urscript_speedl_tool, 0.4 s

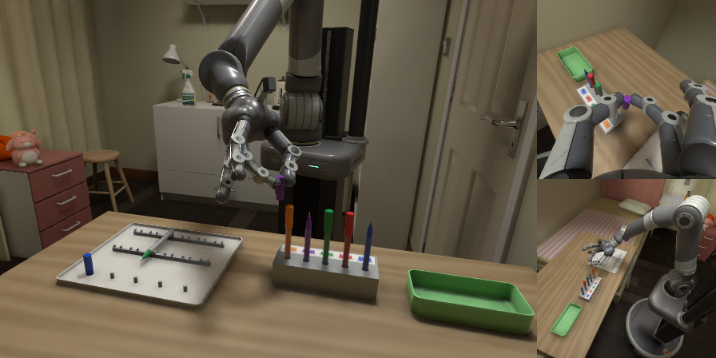R 23 195 594, 43 58 -69, -82 -7 -56, 8, tips 0 -16 175, 30 95 175, 0 15 177, -30 103 173. Camera 406, 1 32 95, 100 -2 0

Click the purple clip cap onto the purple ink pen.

speedl(in_tool([0.027, -0.089, 0.057, 0.19, 0.01, -0.14]), a=5)
rq_move(255)
set_thumb([0.000, 0.000, 0.000])
set_index([0.000, 0.000, 0.000])
set_middle([0.000, 0.000, 0.000])
set_ring([0.000, 0.000, 0.000])
